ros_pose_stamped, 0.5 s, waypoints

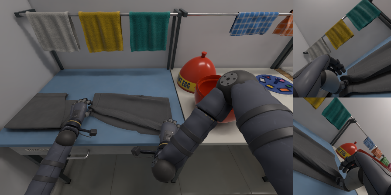R 474 -92 820, 59 -17 -79, 76 -22 62, 21, tips 15 29 124, 21 65 125, 4 65 125, -12 66 122, -28 67 109. L 620 314 818, 79 0 -62, -62 0 -79, 21, tips 15 -29 124, 21 -65 125, 4 -65 126, -12 -66 122, -28 -67 109. Base. Head 0 42. Camera 134 0 1329, 74 0 -67, 0 -100 0
right_pose: {position: {x: 0.4737, y: -0.0923, z: 0.8203}, orientation: {x: 0.755, y: 0.568, z: 0.197, w: 0.261}}
right_gripper: {position: 0.0207}
right_thumb: {thumb_x: 0.0150, thumb_y: 0.0291, thumb_z: 0.1244}
right_index: {index_x: 0.0208, index_y: 0.0650, index_z: 0.1250}
right_middle: {middle_x: 0.0038, middle_y: 0.0646, middle_z: 0.1252}
right_ring: {ring_x: -0.0125, ring_y: 0.0656, ring_z: 0.1215}
right_little: {little_x: -0.0276, little_y: 0.0673, little_z: 0.1094}
left_pose: {position: {x: 0.6198, y: 0.3142, z: 0.8185}, orientation: {x: -0.635, y: 0.637, z: -0.309, w: 0.310}}
left_gripper: {position: 0.0211}
left_thumb: {thumb_x: 0.0146, thumb_y: -0.0287, thumb_z: 0.1244}
left_index: {index_x: 0.0212, index_y: -0.0647, index_z: 0.1254}
left_middle: {middle_x: 0.0038, middle_y: -0.0649, middle_z: 0.1256}
left_ring: {ring_x: -0.0123, ring_y: -0.0656, ring_z: 0.1216}
left_little: {little_x: -0.0276, little_y: -0.0672, little_z: 0.1091}
base: {forward: 0.0000, left: 0.0000, turn_left: 0.000}
head: {pan: 0.000, tilt: 0.734}

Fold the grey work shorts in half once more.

right_pose: {position: {x: 0.4661, y: -0.0929, z: 0.8222}, orientation: {x: 0.767, y: 0.555, z: 0.189, w: 0.260}}
right_gripper: {position: 0.0292}
right_thumb: {thumb_x: 0.0149, thumb_y: 0.0254, thumb_z: 0.1244}
right_index: {index_x: 0.0208, index_y: 0.0691, index_z: 0.1250}
right_middle: {middle_x: 0.0038, middle_y: 0.0691, middle_z: 0.1252}
right_ring: {ring_x: -0.0125, ring_y: 0.0697, ring_z: 0.1216}
right_little: {little_x: -0.0276, little_y: 0.0708, little_z: 0.1094}
left_pose: {position: {x: 0.6125, y: 0.3144, z: 0.8195}, orientation: {x: -0.635, y: 0.637, z: -0.309, w: 0.310}}
left_gripper: {position: 0.0292}
left_thumb: {thumb_x: 0.0155, thumb_y: -0.0245, thumb_z: 0.1244}
left_index: {index_x: 0.0212, index_y: -0.0683, index_z: 0.1254}
left_middle: {middle_x: 0.0038, middle_y: -0.0690, middle_z: 0.1256}
left_ring: {ring_x: -0.0123, ring_y: -0.0696, ring_z: 0.1216}
left_little: {little_x: -0.0277, little_y: -0.0707, little_z: 0.1091}
